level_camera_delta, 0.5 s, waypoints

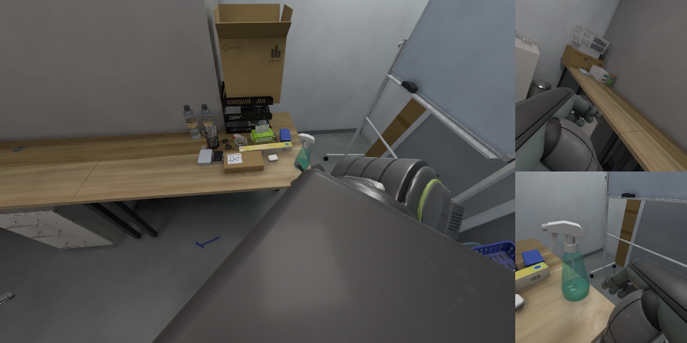R 226 648 534, -27 84 48, 81 -8 59, 114, tips 18 -13 147, 25 124 148, 5 125 149, -15 125 145, -33 123 122. L -695 522 46, 4 45 89, 99 13 -10, 114, tips 18 13 147, 25 -124 148, 5 -124 149, -15 -125 145, -33 -123 122. Camera 1511, 0 76 65, 100 0 0

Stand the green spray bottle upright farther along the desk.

R539517547514541513500t500500500 L500500500500500500500
